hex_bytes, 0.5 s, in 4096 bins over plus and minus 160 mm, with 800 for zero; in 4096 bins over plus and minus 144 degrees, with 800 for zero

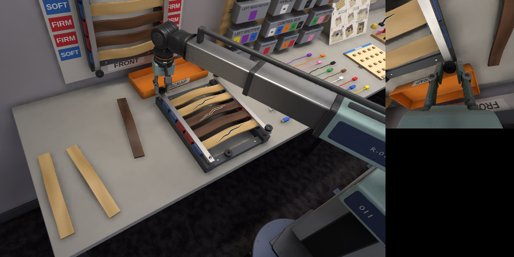R -24 667 731, 0 100 0, -96 0 -27, 29. Base. Camera 1517, 11 77 63, 99 -14 0

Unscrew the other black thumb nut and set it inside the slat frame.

8038017B68008007E7FFF800800800
